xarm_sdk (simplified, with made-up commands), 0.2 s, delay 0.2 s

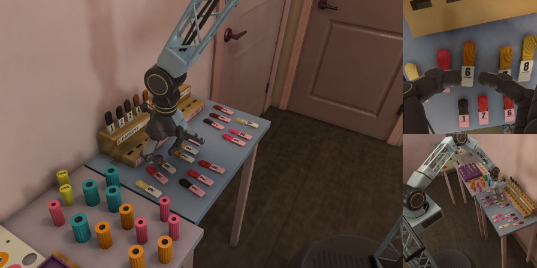R 797 20 838, 4 -6 -100, -54 -84 3, 23, tips 0 -24 158, 30 119 162, 0 22 160, -30 125 157. Camera 582 703 1464, 13 -79 -60, -98 -19 5
arm.set_servo_cartesian([796.6, 19.6, 838.1, 178.4, -3.9, -32.9])
arm.set_gripper_position(128)
arm.move_thumb(0.0, -24.1, 157.8)
arm.move_index(30.3, 118.7, 162.2)
arm.move_middle(0.0, 22.2, 160.2)
arm.move_ring(-30.3, 124.7, 156.8)

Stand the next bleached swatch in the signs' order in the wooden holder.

arm.set_servo_cartesian([798.1, 21.0, 833.8, 177.8, -0.3, -33.4])
arm.move_thumb(0.0, -23.9, 157.8)
arm.move_index(30.3, 123.4, 158.0)
arm.move_middle(0.0, 22.8, 160.8)
arm.move_ring(-30.3, 124.5, 157.0)
